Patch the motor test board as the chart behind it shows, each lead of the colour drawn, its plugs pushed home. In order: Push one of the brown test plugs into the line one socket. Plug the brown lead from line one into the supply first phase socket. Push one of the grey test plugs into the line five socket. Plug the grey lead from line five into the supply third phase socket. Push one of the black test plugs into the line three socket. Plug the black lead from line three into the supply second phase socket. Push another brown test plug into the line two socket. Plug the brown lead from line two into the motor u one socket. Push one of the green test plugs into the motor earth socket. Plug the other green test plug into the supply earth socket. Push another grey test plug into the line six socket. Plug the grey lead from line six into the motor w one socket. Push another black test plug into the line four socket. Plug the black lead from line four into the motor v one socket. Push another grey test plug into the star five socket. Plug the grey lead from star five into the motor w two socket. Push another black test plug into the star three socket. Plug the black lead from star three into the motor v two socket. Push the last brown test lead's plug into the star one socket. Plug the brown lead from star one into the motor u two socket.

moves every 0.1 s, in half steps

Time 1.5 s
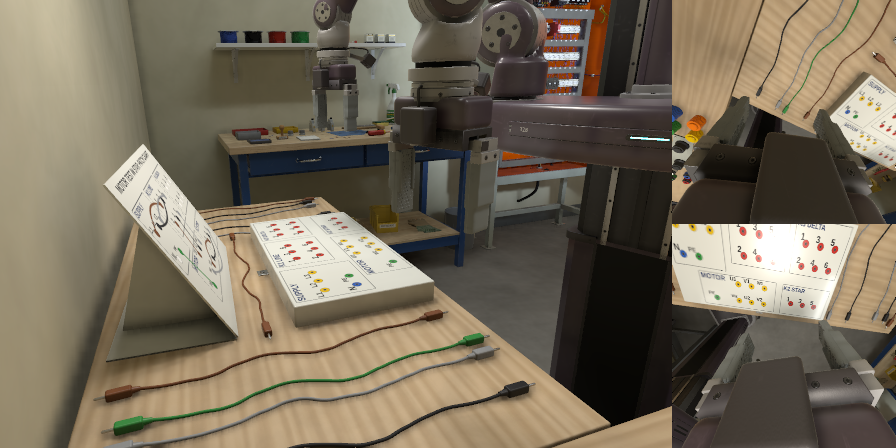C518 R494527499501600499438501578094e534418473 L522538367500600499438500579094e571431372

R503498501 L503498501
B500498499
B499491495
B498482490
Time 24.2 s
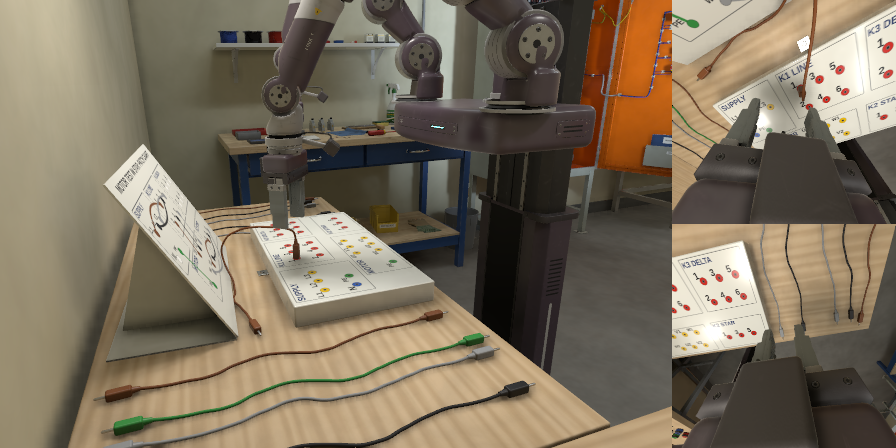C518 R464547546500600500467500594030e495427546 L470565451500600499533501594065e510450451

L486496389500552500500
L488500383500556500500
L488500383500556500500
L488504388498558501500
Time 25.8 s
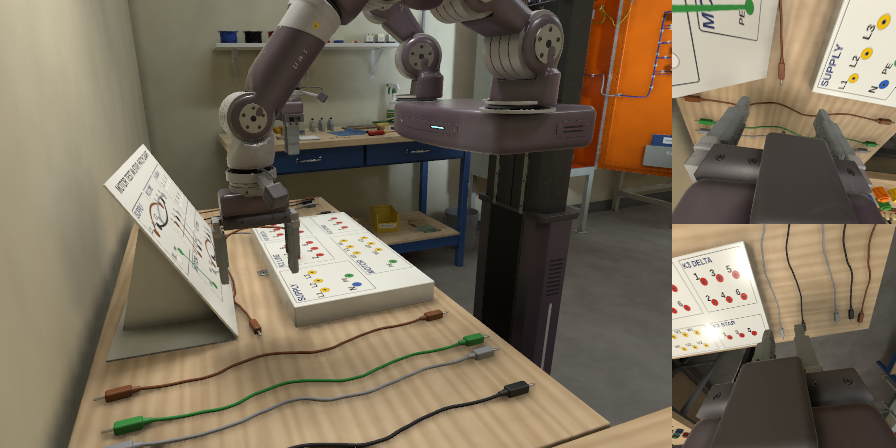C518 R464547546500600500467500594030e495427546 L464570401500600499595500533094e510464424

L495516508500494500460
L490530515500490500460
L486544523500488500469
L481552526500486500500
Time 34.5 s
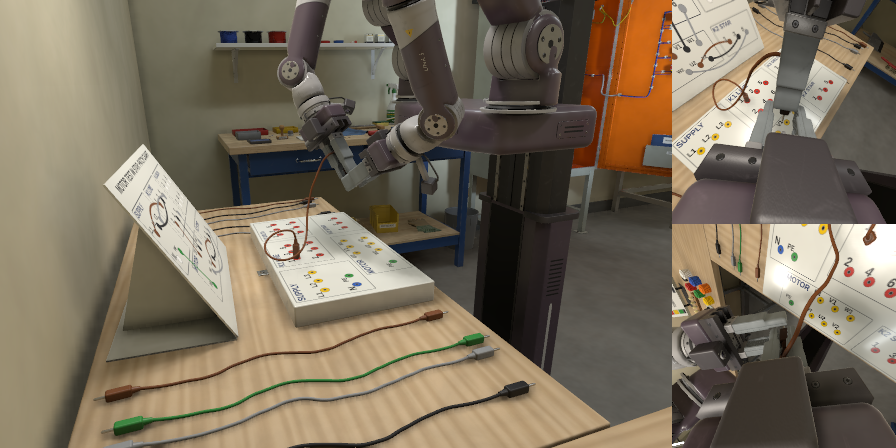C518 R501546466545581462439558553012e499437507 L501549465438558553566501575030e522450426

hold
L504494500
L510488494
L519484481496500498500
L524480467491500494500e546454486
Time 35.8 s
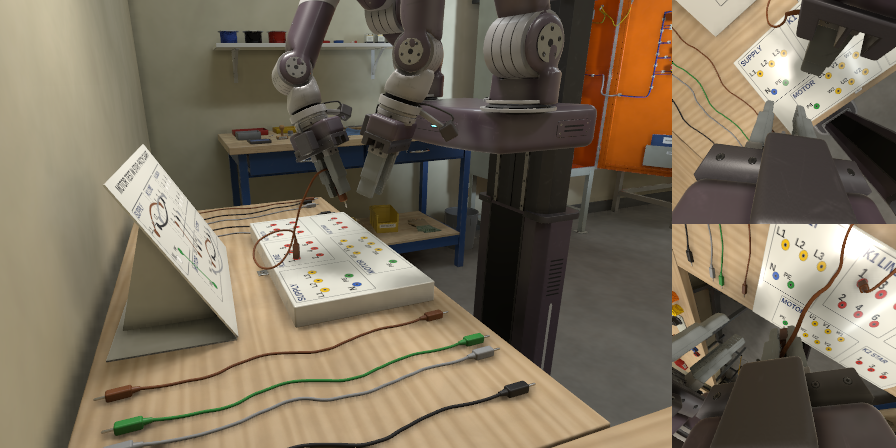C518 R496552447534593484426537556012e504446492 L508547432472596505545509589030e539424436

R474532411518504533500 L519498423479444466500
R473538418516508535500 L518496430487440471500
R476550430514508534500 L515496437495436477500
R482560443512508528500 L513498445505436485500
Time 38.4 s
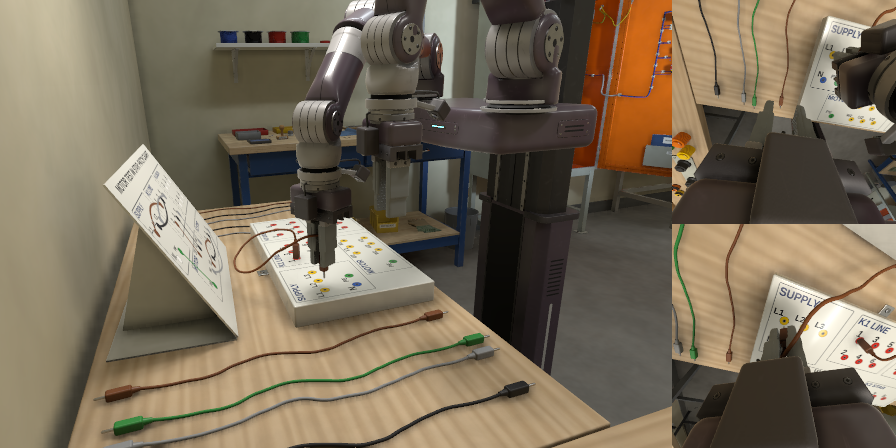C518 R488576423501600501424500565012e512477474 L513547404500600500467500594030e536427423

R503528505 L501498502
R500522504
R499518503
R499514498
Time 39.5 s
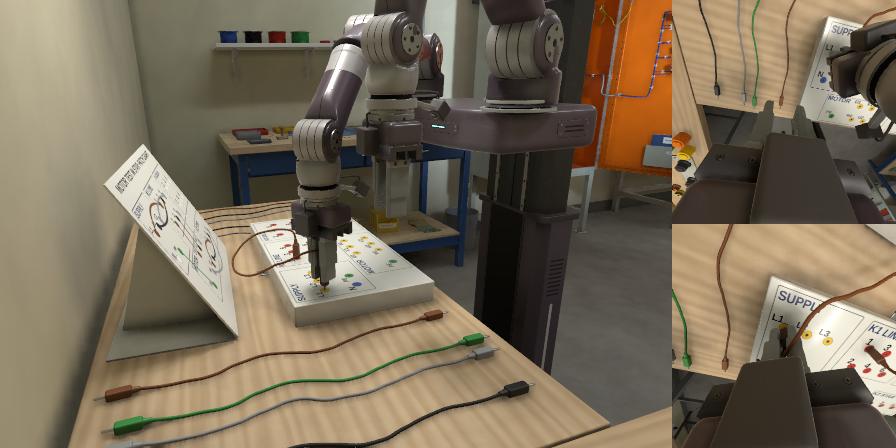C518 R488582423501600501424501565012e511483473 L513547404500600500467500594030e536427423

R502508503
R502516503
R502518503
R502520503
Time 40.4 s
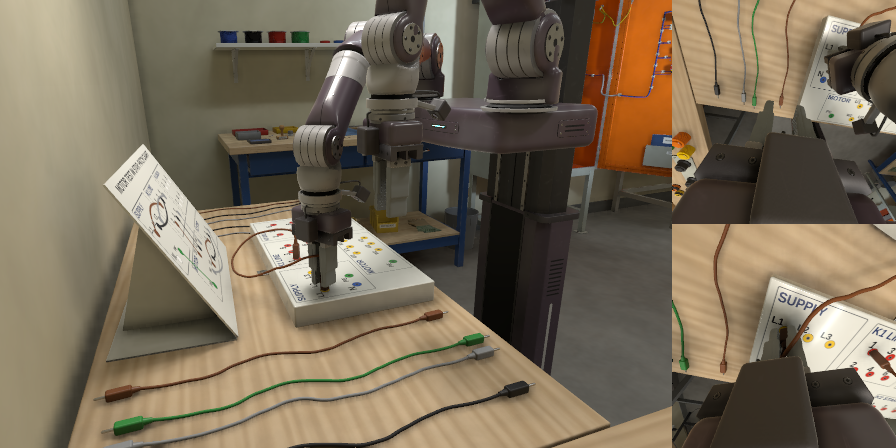C518 R488584423501600501424500565012e511486473 L514547404500600500467500594030e536427423

R502506503
R502498503
R502496503
hold
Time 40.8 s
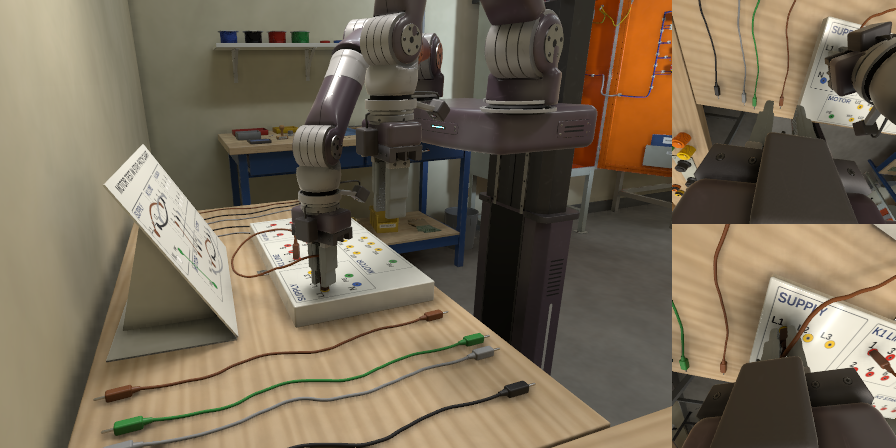C518 R488584423501600501424501565012e511485473 L513547404500600501467500594030e536427423

hold
hold
hold
R502494503
hold
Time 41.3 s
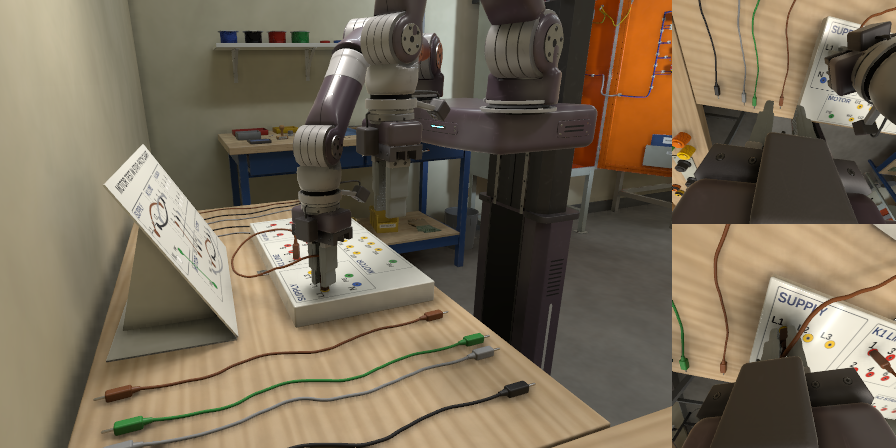C518 R488584423501600501424501565012e511484473 L513547404500600500467500594030e537426423

hold
R502494503500500500512
hold
hold
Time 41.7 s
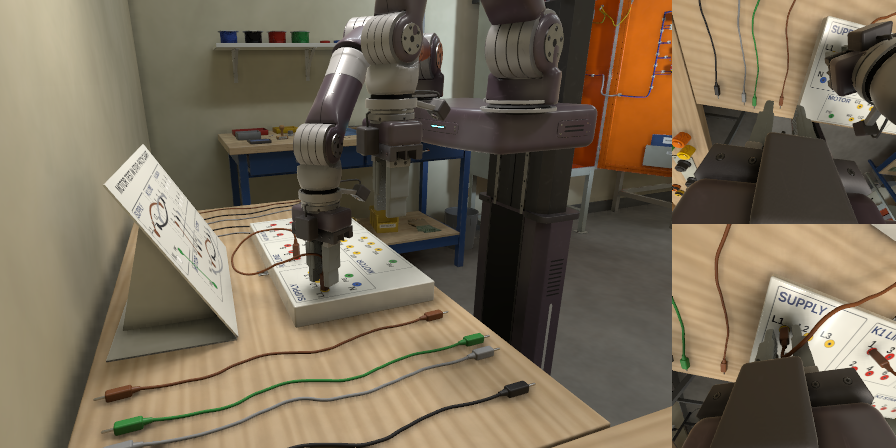C518 R488584423501600501424500565024e511484473 L513547404500600500467500594030e537426423

hold
R501494502
R501482502
R502460503
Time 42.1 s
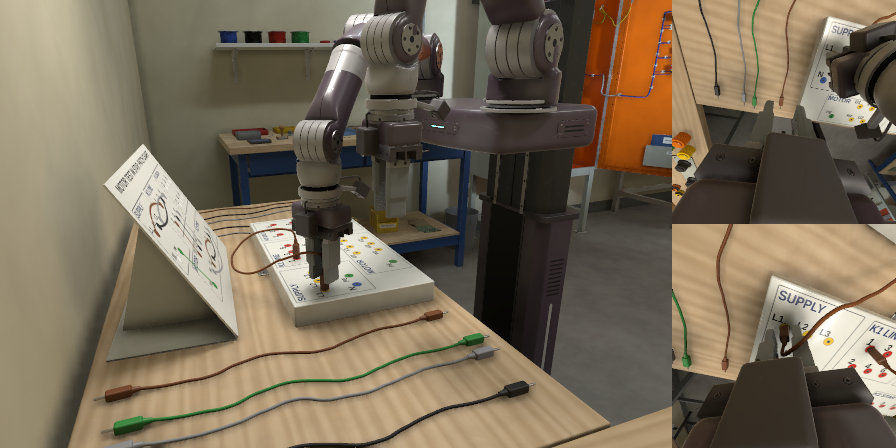C518 R488582423501600501424501565024e511483473 L513547404500600500467500594030e536427423

R502436503
R502416503
R501400506
R501404518500498500500
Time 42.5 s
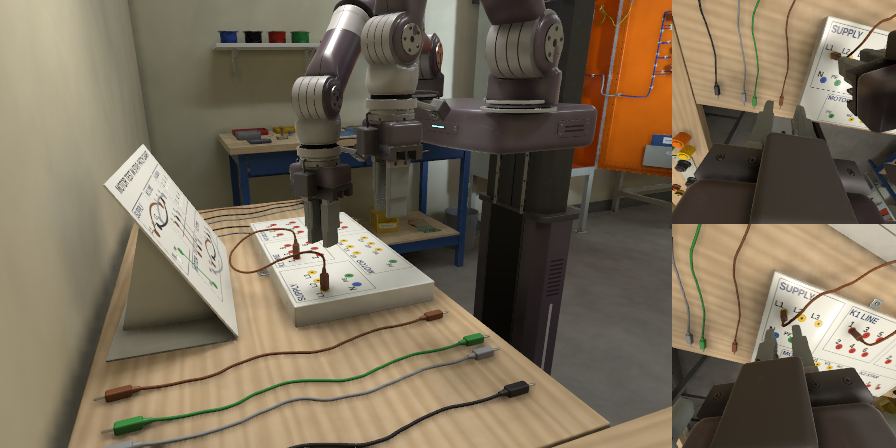C518 R488566424501600500424501565024e512469475 L513547404500600501467500594030e536427423

R503420536
R504448563500496500500
R505476593502494499500
R507498615503494501500
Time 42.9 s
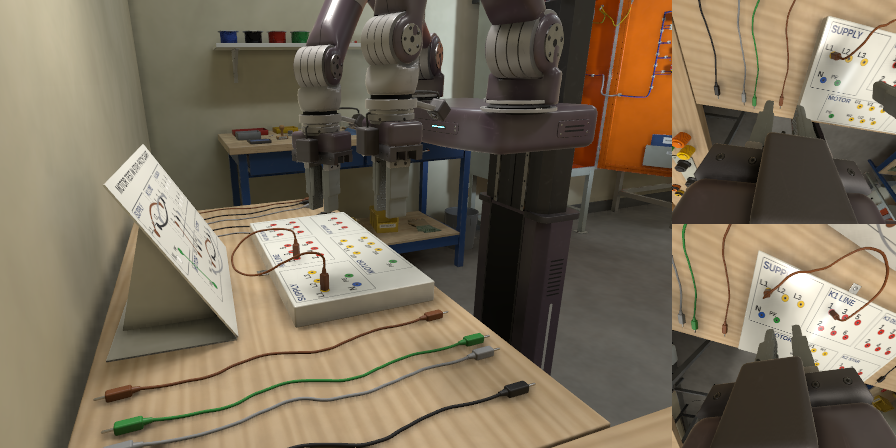C518 R489555438501600500422501563024e513451482 L513547404500600501467499594030e536427423

R508510629503494501500
R507514634502494499500
R507516634
R507516634
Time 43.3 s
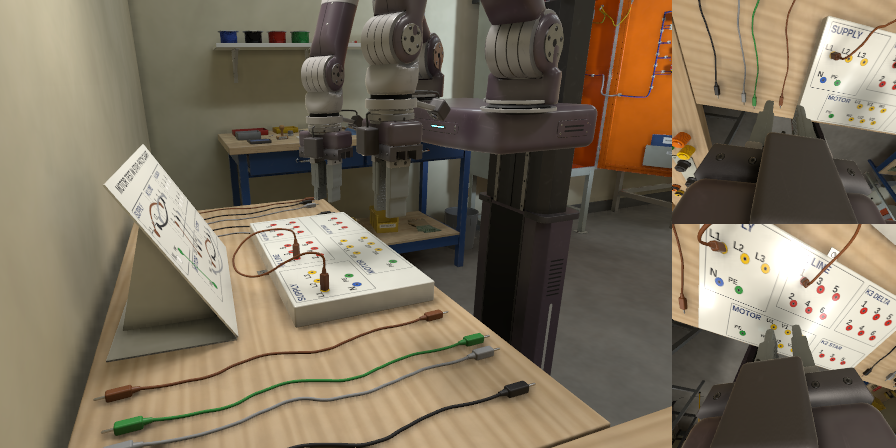C518 R490557462501600500420501560024e510440493 L513547404500600501467499594030e536427423

R507516634501502502500
R507518634501506502500
R508518633502508499500e461488547 Le501500502
R507516631502512499500
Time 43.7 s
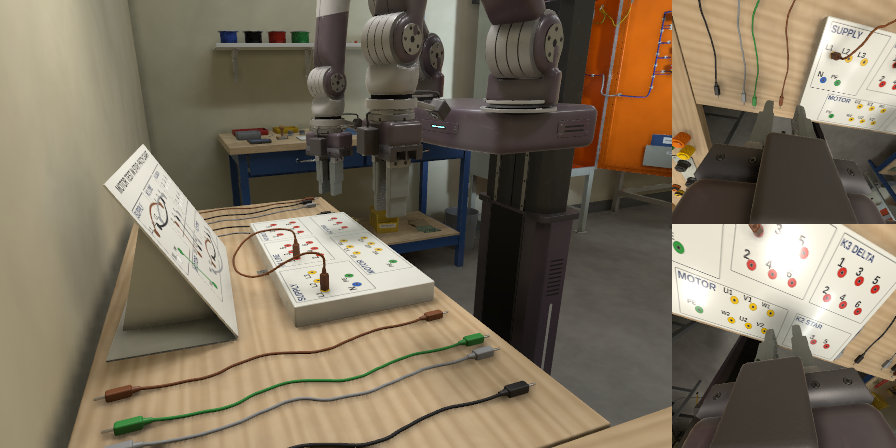C518 R491561493501600499423501563024e504436503 L513547404500600501467500594030e537427423

R505516628503516501500
R507516627503520501500
R509518630500526500500
R510520632500530500500
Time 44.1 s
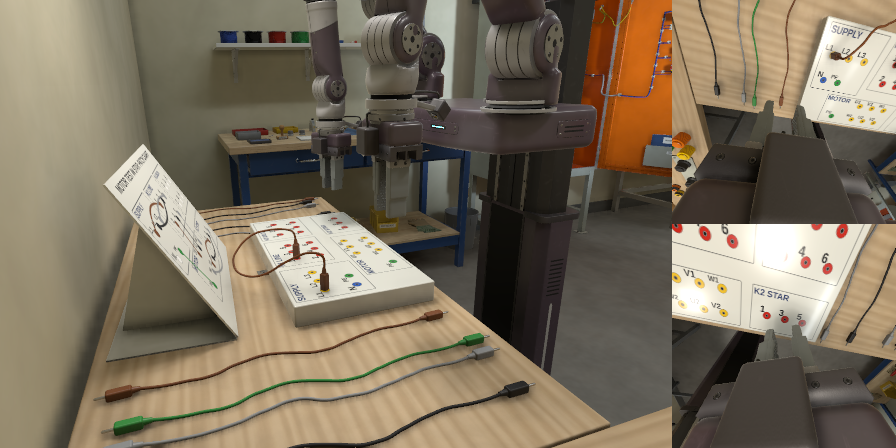C518 R492565519501600499434501575024e494437517 L513547404500600501467499594030e537427423

R508522629503534501500e456522604 Le500498500
R507530620503534501500
R507546604503528501500
R506560583503520501500
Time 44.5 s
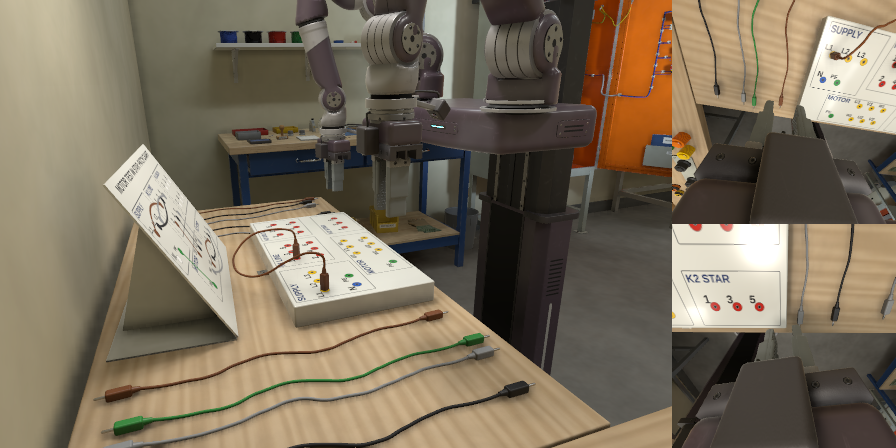C518 R492571539501600499450501587024e484444539 L513547404500600500467500594030e537427423

R503568559503512501500
R503564540503506501500
R503546524
R503526512
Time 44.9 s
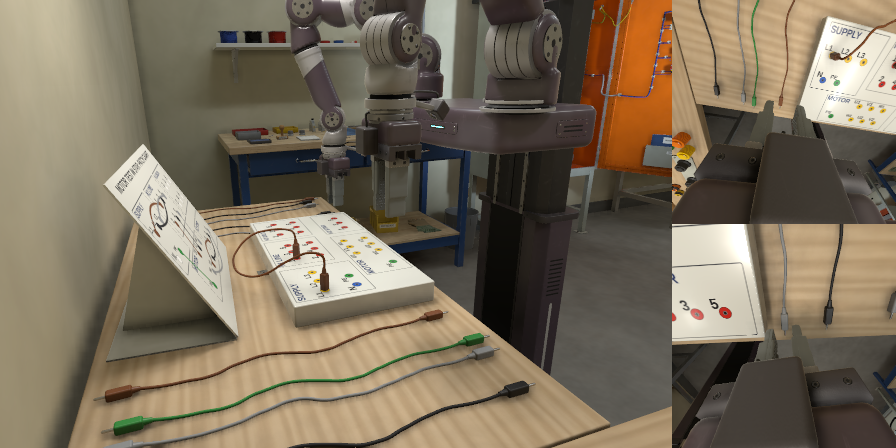C518 R493584549501600500455501589024e477458550 L513547404500600500467500594030e537427423

R503510505
hold
R501500502
hold
hold
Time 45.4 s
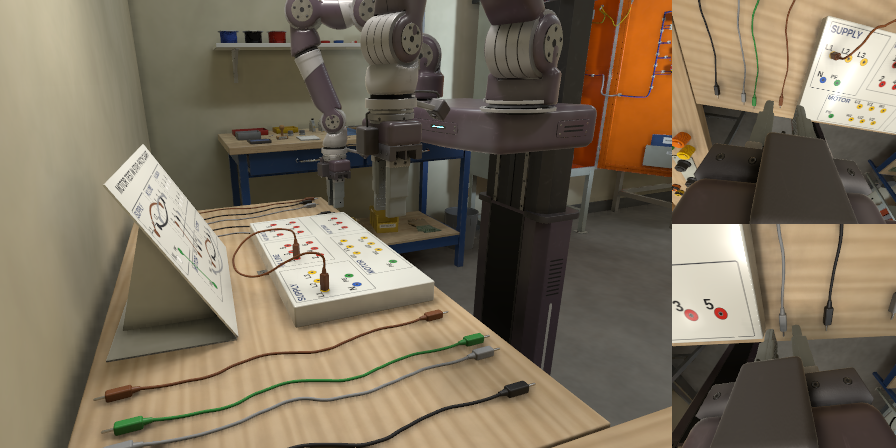C518 R493585549501600500455500589024e476460551 L513547404500600500467500594030e537427423

hold
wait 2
R501500497
hold
hold
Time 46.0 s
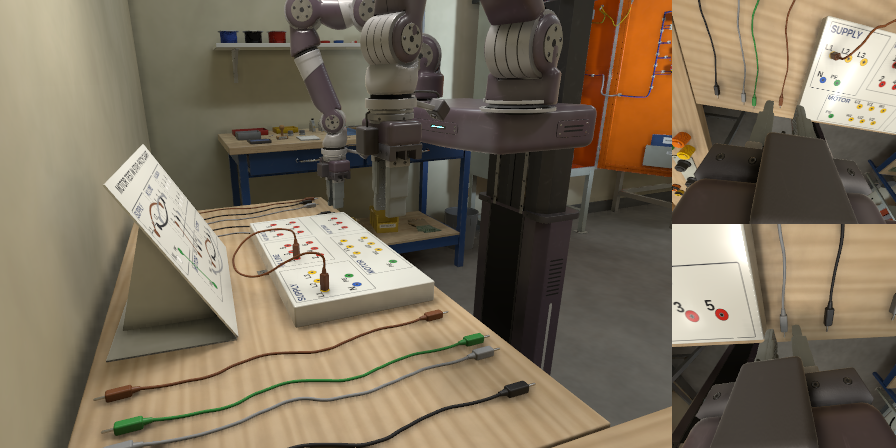C518 R493585549501600500455500589024e476460550 L513547404500600500467500594030e537427423

hold
R508508502500506500500
R516516504500512500500
R523528507500516500500
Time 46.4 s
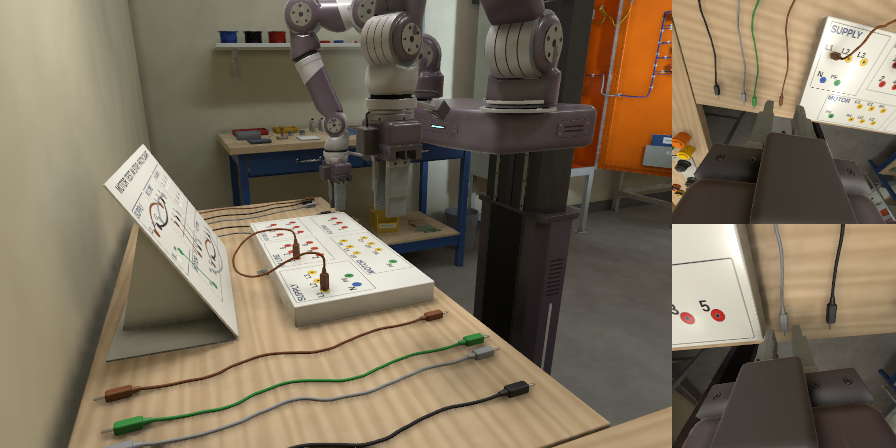C518 R495588549501600500460500592024e476462551 L513547404500600500467500594030e537427423

R523538507500518500500
R516540504500512500500
R508534502
R503524501
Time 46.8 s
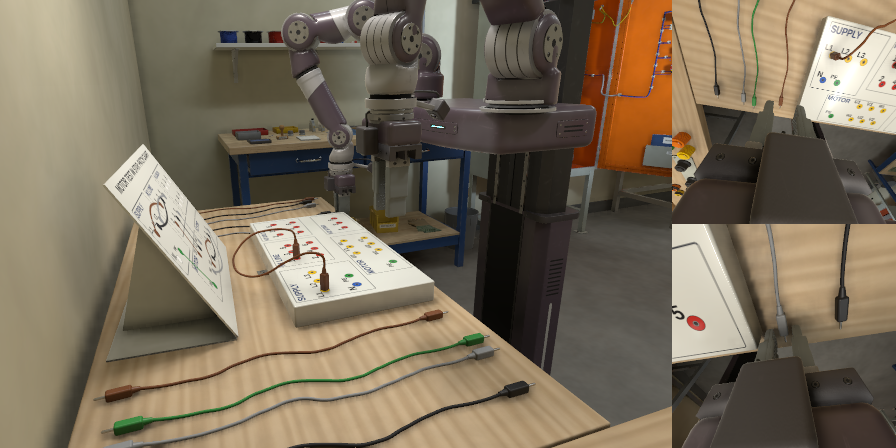C518 R497596550501600500467500594024e474472553 L513547404500600500467500594030e537427423

R503514501
R503506501
hold
hold
R503500501500502500476
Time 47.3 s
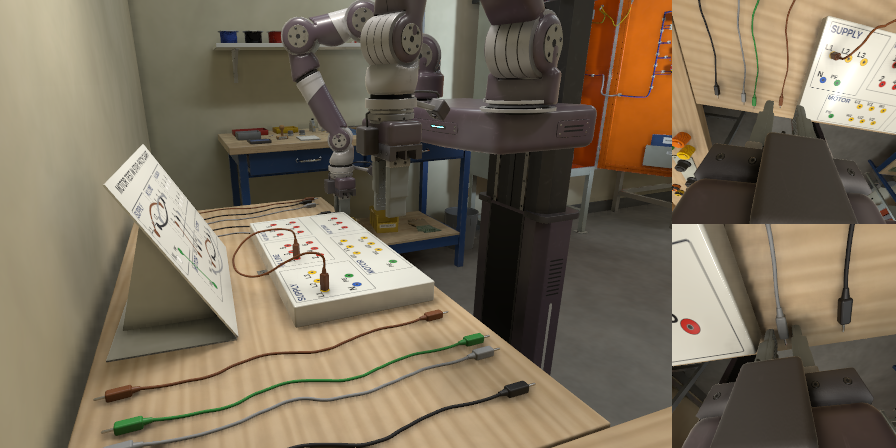C518 R497597550501600500466500594024e473474553 L513547404500600500467500594030e537427423

hold
hold
hold
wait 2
R501490502 L500496507500500500510
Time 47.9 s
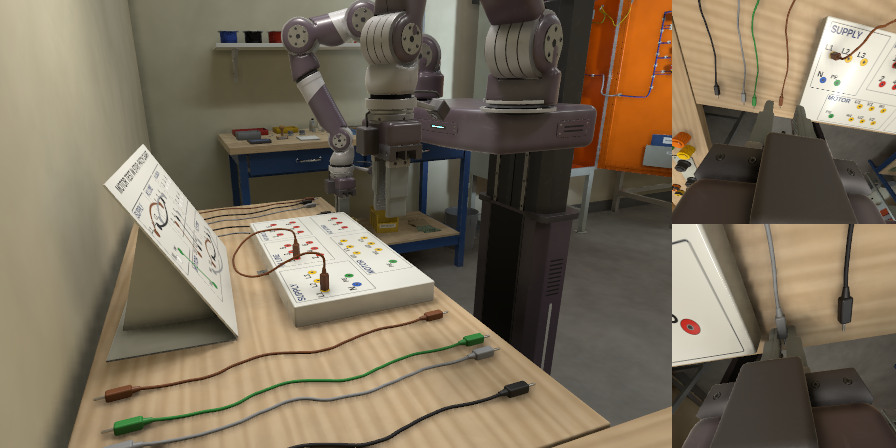C518 R498597550501600500467500595012e473474553 L513547404500600500467500594030e537427423

R501476502498500501500 L499494517503502501500
R498452504492500507500 L495492531507506500500
R495432508485504514500 L493490542510510501500
R490416518476510522500 L491486555513512502500
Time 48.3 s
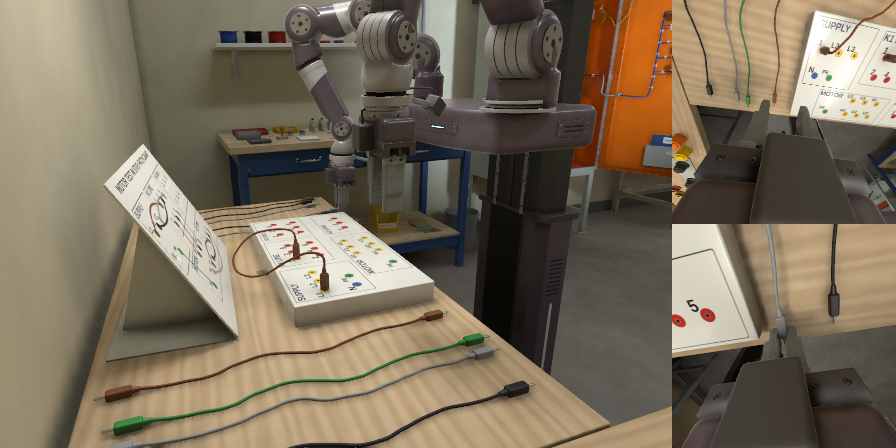C518 R497588551496600495468504595012e477465559 L512546410500600504471496596040e536426426

R485408530469514530500 L489484563515512502500
R479406543466518537500 L488482566517512501500
R473406552466518544500e617434630 L488482566517512501500
R472406554468512548500e629442609 L487484564517512501500
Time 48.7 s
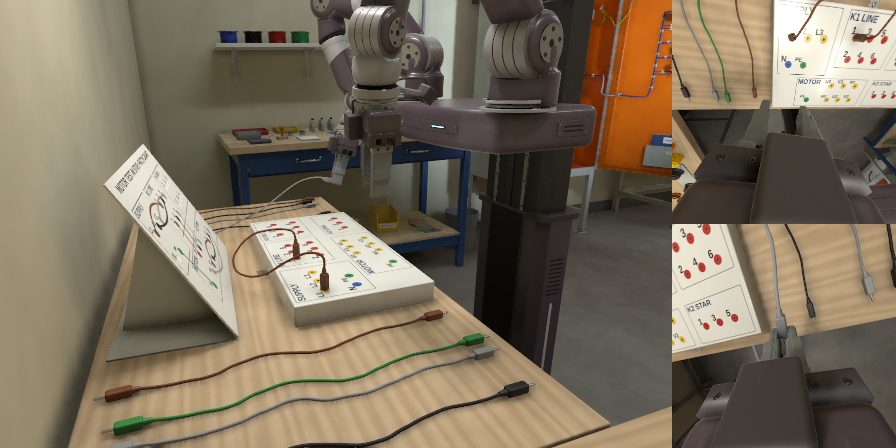C518 R493571557474594477476517596012e495449585 L509543422500599514479487597040e536424431

R474404553474502549500e625450578 L487484564517514501500
R477402551481488549500e608454551 L486484562515514502500
R479404550489476547500 L486484562515512502500
R482408548497462542500 L487484564517512501500
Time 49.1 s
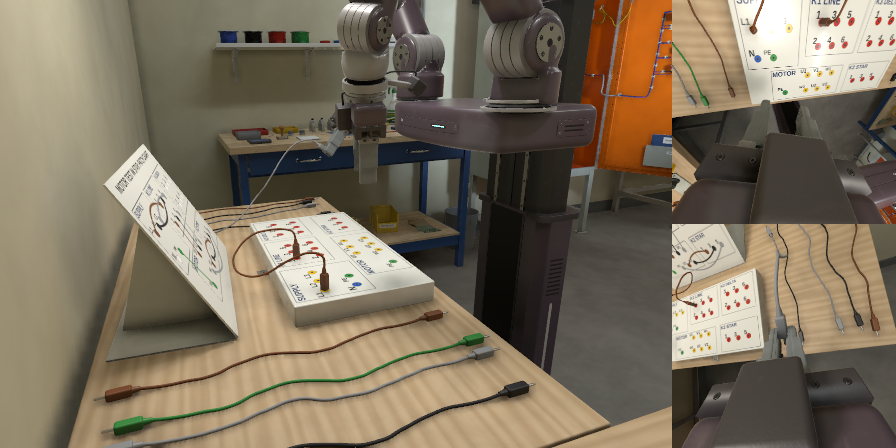C518 R487551568446574461467523591012e518438596 L506540435501597524488476596040e534423436

R486416546505450535500 L487482564517512501500
R492428533511442526500 L488482561517512501500
R498442515516442518500 L488484561517514501500
R501464483514448512500 L486484562517514501500
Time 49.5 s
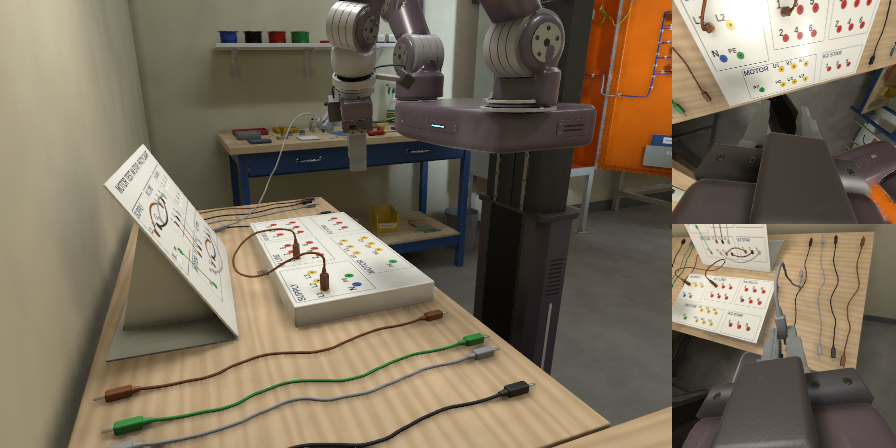C518 R484534577449565443429506570012e522430593 L503536451504593536498464593040e533422441

R505486450509458506500 L488482561517512501500
R509506415503470505500 L488482561517512501500
R512518389498478504500 L488482561517512501500
R513524375495480503500 L489482563517512501500
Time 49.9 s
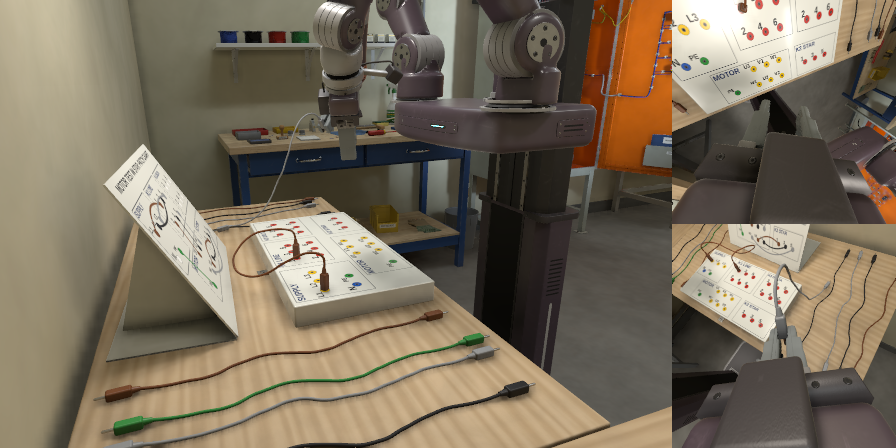C518 R485534561462565434414501551012e516429588 L500532464507589546507454588040e531423445

R514524372495482503500 L491484562517512501500
R515526374497482502500e442528455 L489488556515512502500e491504508
R516526373496482500500 L488492549513510502500
R515526371494482501500 L489502540510506501500
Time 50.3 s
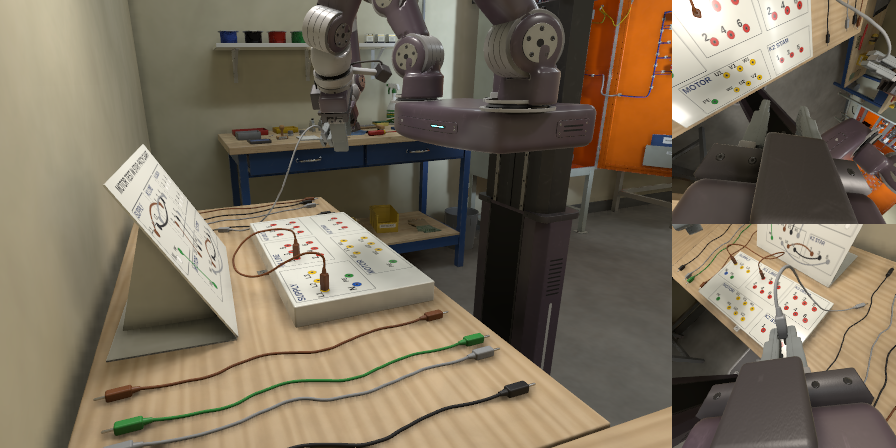C518 R488540534471562428408502539012e503435578 L497530476511584554514445583040e529424450

R516526373495484503500 L491512531507504500500
R515526374495484503500 L491518524
R516524376495484503500 L491522520
R515522386495484503500 L493520516
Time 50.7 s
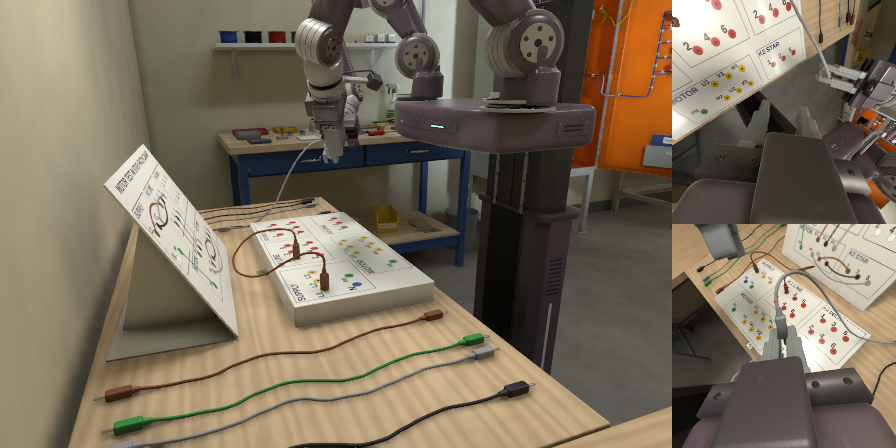C518 R491546508480560422404502526012e489444556 L494534482512582556516443581040e524428452

R513518403495486503500 L496518512
R511512433496492500500 L496512509
R507506458497496499500 L498506508
R505502481498498501500
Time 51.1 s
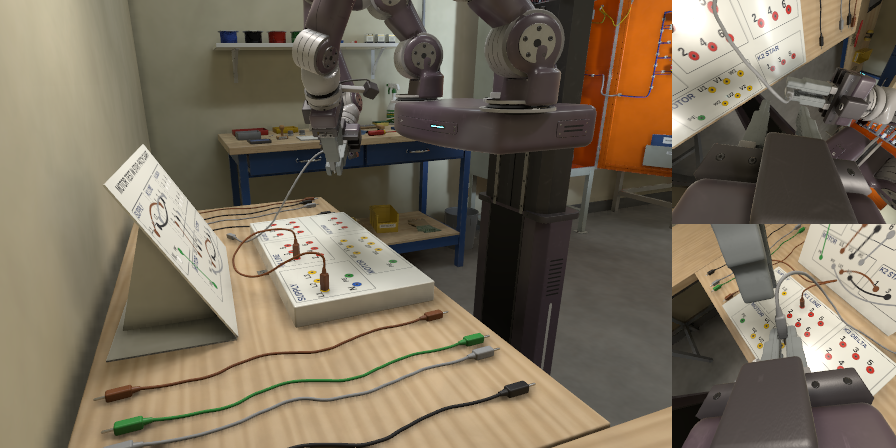C518 R493549493485558420402502519012e486449538 L493537484512582556516443580040e521430453

R503500493
hold
hold
hold
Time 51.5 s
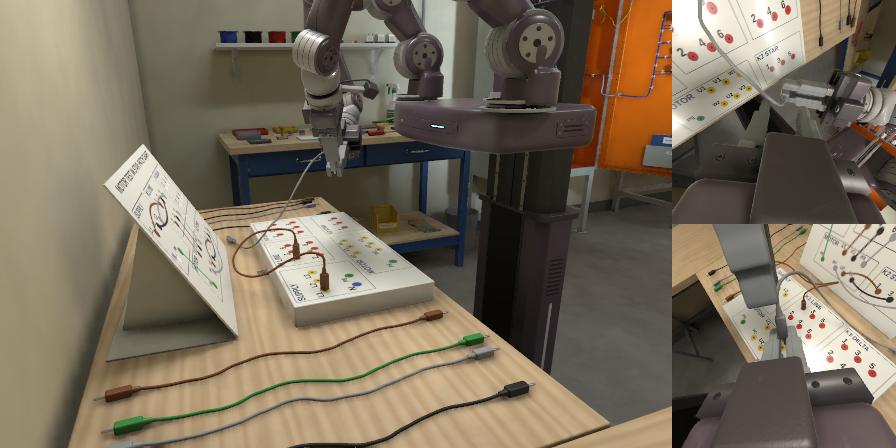C518 R493550492485557419402501519012e486449537 L493537485512582556516443580040e521430453

hold
hold
L503500498
L504500495
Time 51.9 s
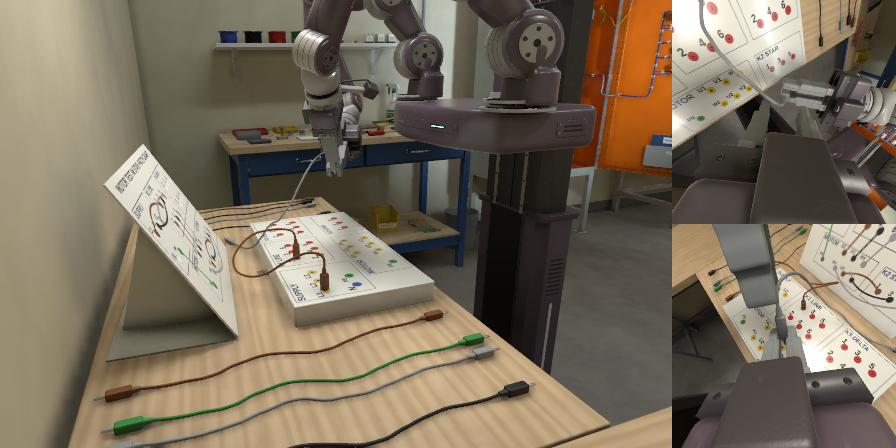C518 R493550492485557420402501519012e486449537 L493537485512582556516443580040e521430453

hold
hold
hold
L501504506
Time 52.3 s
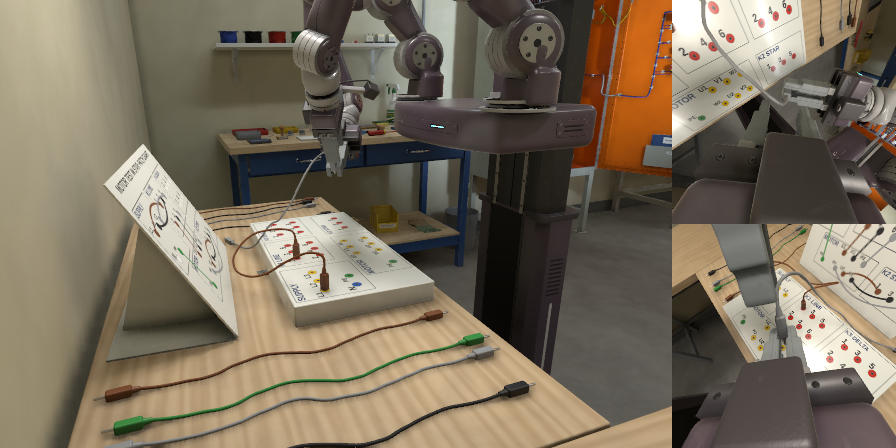C518 R493550492485557420402501519012e486449537 L493537484512582556516443580040e521430453

L499512510498500501500
L497520518
L496526524498500501500
L496528524
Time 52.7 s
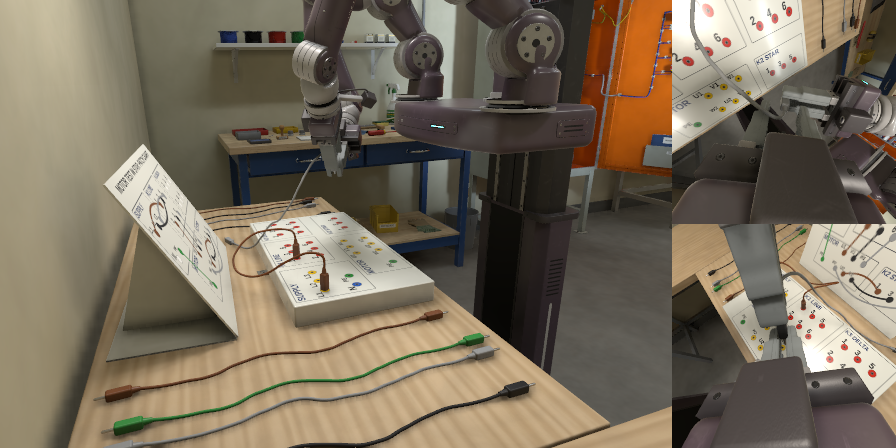C518 R493550492485557420402501519012e486449537 L492542488511583555516444581040e519433456

L499524517
L502516511
L501508506
hold
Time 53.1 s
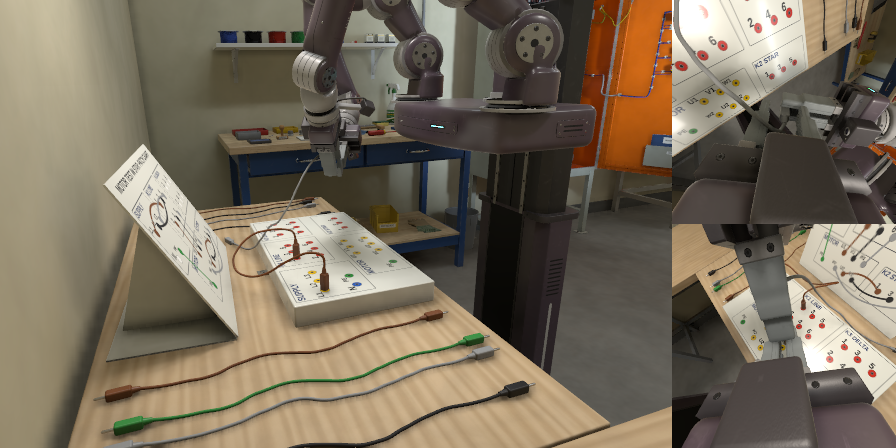C518 R493550492485557420402501519012e486449537 L492545491511583555516444581040e516436458

hold
R502498499 L502498499500500500460
hold
hold
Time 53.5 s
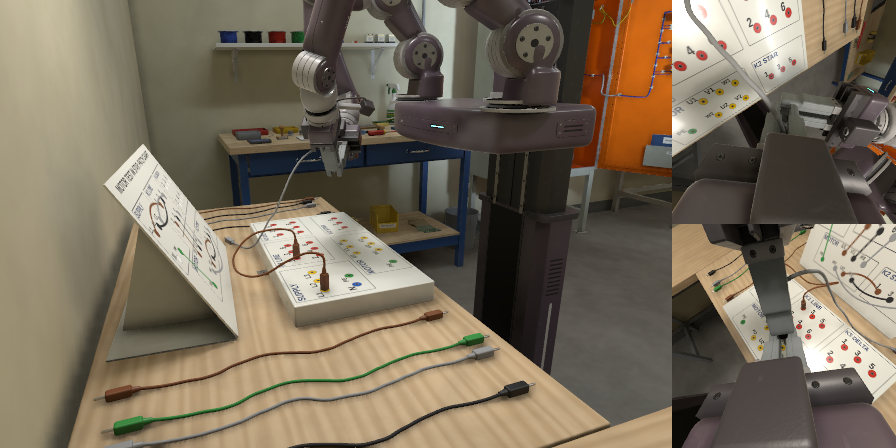C518 R493550492485557419402501519012e486449537 L491545491511583555516444581012e516436458

hold
hold
hold
hold
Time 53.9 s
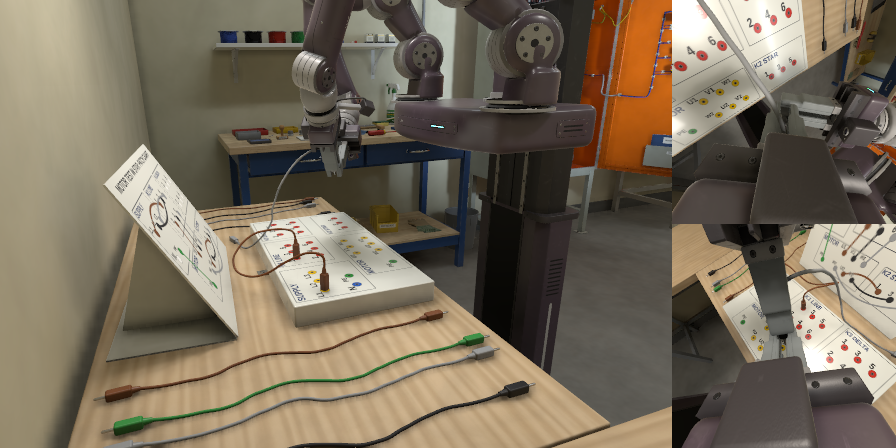C518 R493550492485557419402501519012e486449537 L491545491511583555516444581012e516436458

hold
hold
R503498501500500500518
hold
hold
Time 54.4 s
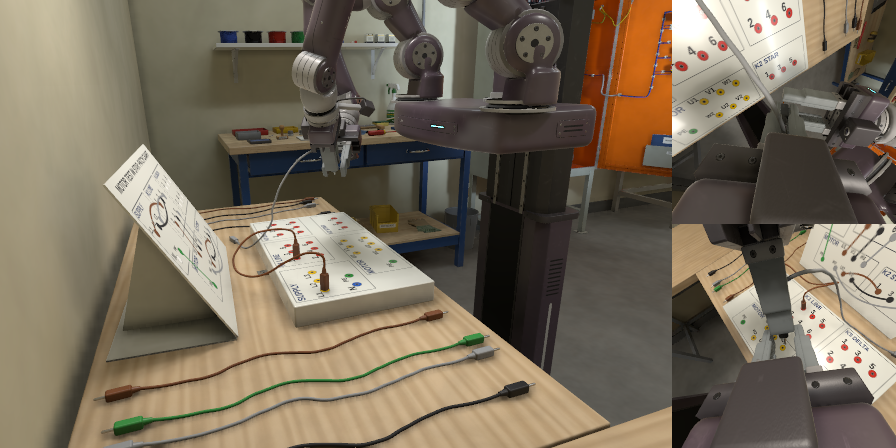C518 R493550492485557419402501519030e486449537 L491545491511583555516444581012e516436458

hold
R503496505
R505490511
R503484524504498502500 L499502498496500500500
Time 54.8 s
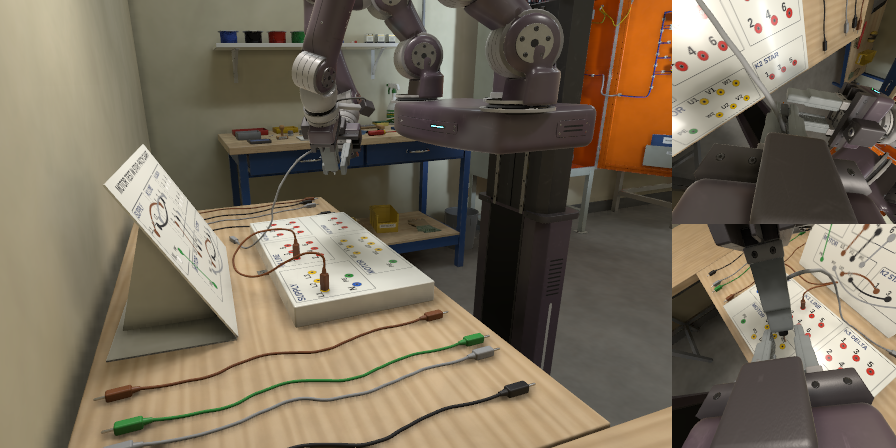C518 R493548494485558420402501519030e487448539 L491545490511583555516444581012e516436458

R501478537510496505500 L490508495491502501500
R491480543520492514500 L470518485480504503500
R478488544531486523500 L448530476465504505500
R466498540542480531500 L431542467454502509500
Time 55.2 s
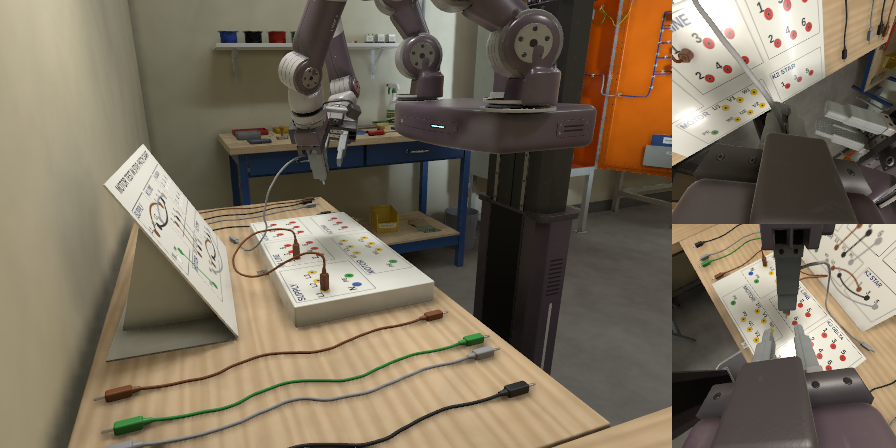C518 R491545502484566427401489512030e493438544 L485549488512590542519456588012e514438460

R454504535551478534500 L419554463447500513500
R445508533556478534500 L422564463448498515500
R439508537559478532500 L433570471456496515500
R433508543561478526500 L453570480468496513500
